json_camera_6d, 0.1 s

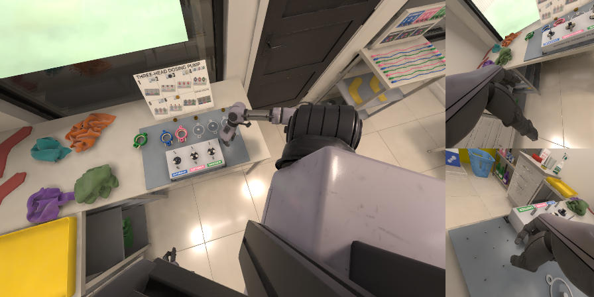R 44 -40 915, 13 37 92, -67 71 -19, 13, tips 15 27 124, 22 66 125, 5 44 74, -11 40 66, -27 38 59. L -164 459 596, 0 32 95, 78 60 -20, 96, tips 15 12 123, 26 -105 124, 5 -106 125, -16 -106 122, -40 -102 103. Base. Camera 1732, 0 -31 -95
{"right": {"position": [0.044, -0.040, 0.915], "rotation": [0.727, 0.594, -0.344, -0.674, 0.714, -0.191], "gripper": 0.013, "thumb": [0.015, 0.027, 0.124], "index": [0.022, 0.066, 0.125], "middle": [0.005, 0.044, 0.074], "ring": [-0.011, 0.040, 0.066], "little": [-0.027, 0.038, 0.059]}, "left": {"position": [-0.164, 0.459, 0.596], "rotation": [0.632, -0.736, 0.244, 0.775, 0.599, -0.201], "gripper": 0.096, "thumb": [0.015, 0.012, 0.123], "index": [0.026, -0.105, 0.124], "middle": [0.005, -0.106, 0.125], "ring": [-0.016, -0.106, 0.122], "little": [-0.040, -0.102, 0.103]}, "base": [0.000, 0.000, 0.000]}

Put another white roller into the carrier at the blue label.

{"right": {"position": [0.075, -0.077, 0.943], "rotation": [0.724, 0.641, -0.255, -0.689, 0.691, -0.218], "gripper": 0.013, "thumb": [0.015, 0.026, 0.125], "index": [0.022, 0.066, 0.125], "middle": [0.005, 0.044, 0.074], "ring": [-0.011, 0.040, 0.065], "little": [-0.027, 0.038, 0.059]}, "left": {"position": [-0.163, 0.459, 0.596], "rotation": [0.632, -0.735, 0.246, 0.775, 0.599, -0.202], "gripper": 0.096, "thumb": [0.015, 0.012, 0.123], "index": [0.026, -0.105, 0.124], "middle": [0.005, -0.106, 0.125], "ring": [-0.016, -0.106, 0.122], "little": [-0.040, -0.102, 0.103]}, "base": [0.000, 0.000, 0.000]}
